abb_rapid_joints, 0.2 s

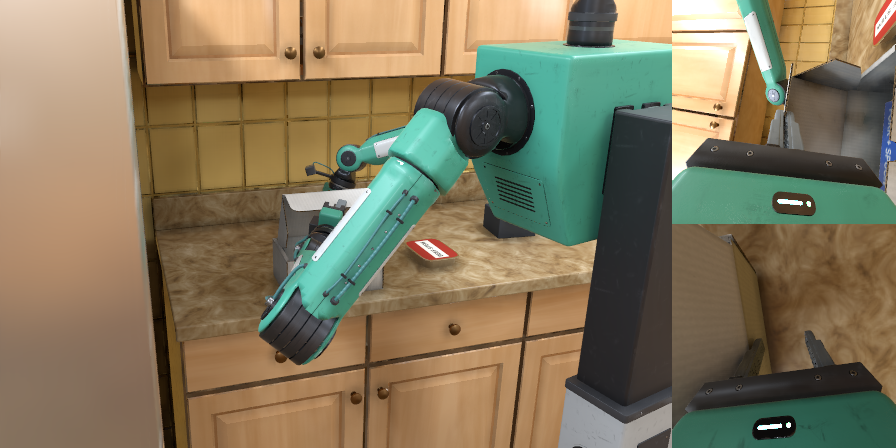R joints 75 -4 -104 41 103 -52 -37, 725 121 88, 9 37 -93, 98 -21 1, 60. L joints 2 44 -31 108 9 22 -70, 548 173 217, 68 -69 25, 28 -7 -96, 3. Torso joints 862. Base. Camera -718 946 710, 81 -48 -34, -51 -86 1
T_ROB_R: MoveAbsJ [75.1,-4.2,-103.6,41.5,102.7,-51.8,-36.8], vmax, fine, tool0;
T_ROB_R: g_MoveTo 60.2;
T_ROB_L: MoveAbsJ [1.9,43.6,-31.4,108.4,9.2,21.9,-69.8], vmax, fine, tool0;
T_ROB_L: g_MoveTo 3.4;
Set_torso [861.6];
Set_base [0.0,0.0,0.0];

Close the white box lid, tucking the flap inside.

T_ROB_R: MoveAbsJ [75.0,-4.3,-103.8,41.5,102.5,-51.4,-36.7], vmax, fine, tool0;
T_ROB_R: g_MoveTo 60.4;
T_ROB_L: MoveAbsJ [2.2,38.4,-30.4,101.3,6.4,33.1,-74.1], vmax, fine, tool0;
T_ROB_L: g_MoveTo 20.4;
